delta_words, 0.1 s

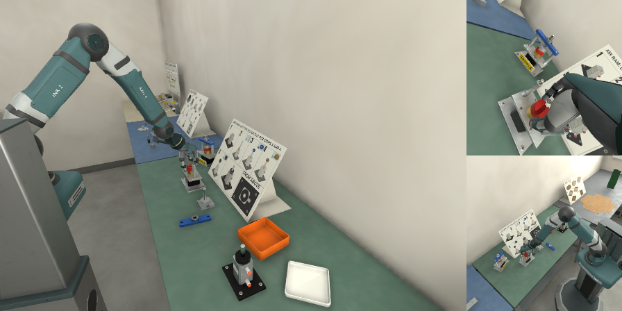R -203 494 981, 3 100 -2, 64 -1 77, 30, tips 16 16 125, 15 77 125, 7 44 67. Base. Camera 587, -1 41 91, 100 3 0

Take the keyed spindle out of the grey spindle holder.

R up 2 close 1t500500500i500501500m500500505 B500500500
